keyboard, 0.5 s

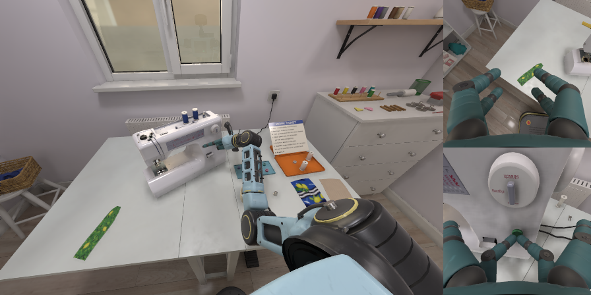R -16 468 606, -60 51 62, 72 0 69, 112, tips 19 -92 115, 19 92 115, -19 7 130, -19 -8 132. L -478 293 100, -41 76 50, 77 0 63, 51, tips 19 34 131, 19 -33 131, -19 -33 131, -19 33 131. Base. Head -34 40. Camera 1374, 0 64 77, 100 0 0

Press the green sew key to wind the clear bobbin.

L> x1
